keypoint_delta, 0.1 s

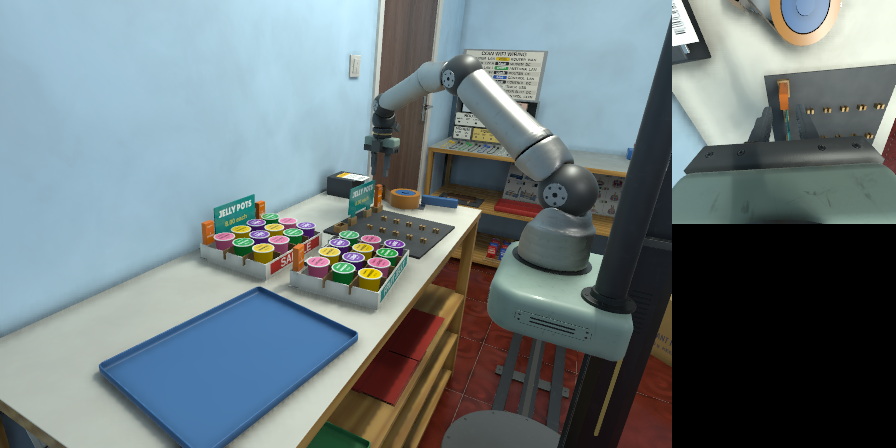R 164 353 1453, 0 100 0, 84 0 -54, 34. Base. Camera 1262, 1 35 94, 100 -4 0

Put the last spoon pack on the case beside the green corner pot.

R499524499501500500501500500 B500500500
